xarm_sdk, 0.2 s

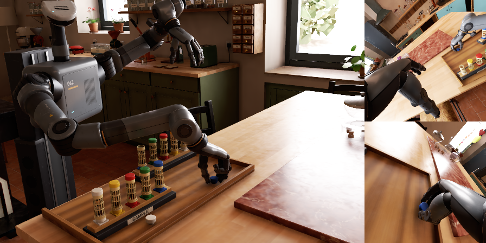R 726 -183 29, 0 0 -100, 71 70 0, 21, tips 16 27 124, 25 65 125, 6 64 125, -13 40 66. L 504 161 334, 0 0 -100, -97 26 0, 96, tips 17 13 122, 29 -106 123, 6 -107 125, -18 -107 121. Camera 1048 -1196 549, -37 88 -30, 93 37 -4
right.set_servo_cartesian([726.0, -183.3, 29.0, -179.9, -0.3, 134.8])
right.set_gripper_position(187)
right.move_thumb(16.5, 27.2, 123.9)
right.move_index(25.2, 65.1, 124.7)
right.move_middle(5.6, 64.4, 124.6)
right.move_ring(-13.1, 40.3, 66.4)
left.set_servo_cartesian([503.8, 160.9, 333.9, -180.0, 0.1, -104.8])
left.set_gripper_position(850)
left.move_thumb(16.9, 12.6, 122.0)
left.move_index(29.1, -106.0, 123.5)
left.move_middle(5.6, -106.9, 124.6)
left.move_ring(-18.0, -107.0, 121.0)

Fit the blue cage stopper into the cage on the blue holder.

right.set_servo_cartesian([720.9, -183.8, 34.2, -179.9, -0.3, 134.0])
right.set_gripper_position(44)
right.move_thumb(17.5, 35.8, 121.6)
right.move_index(25.2, 64.4, 124.1)
right.move_middle(5.6, 61.2, 123.1)
right.move_ring(-13.1, 40.3, 63.4)
left.set_servo_cartesian([503.8, 161.1, 333.9, -180.0, 0.1, -104.8])
